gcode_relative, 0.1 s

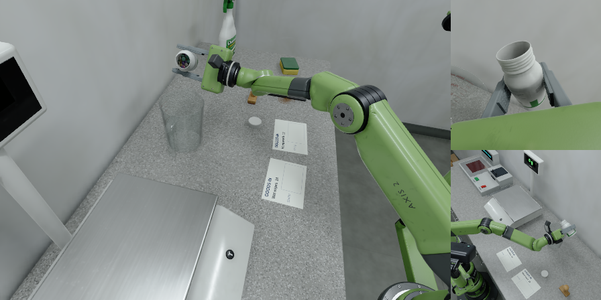R 614 -432 229, 99 -10 7, -11 -48 87, 50. Camera 346 184 566, 14 -69 -71, -97 -24 5

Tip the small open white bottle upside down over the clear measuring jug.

G91 G1 X-0.3 Y-1.0 Z-1.4 A-3.9 B0.5 C-0.8 S40.4
